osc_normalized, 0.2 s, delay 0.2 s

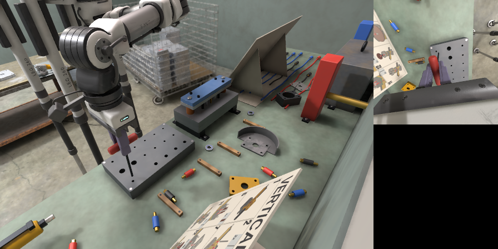R 655 -375 1012, 2 -1 -100, -97 25 -2, 16. Base. Camera 966 -596 1343, -41 67 -62, 87 48 -5

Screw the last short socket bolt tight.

[0.001, -0.007, -0.012, -0.016, -0.025, 0.001, 1.00, 0.000, 0.000, 0.000]
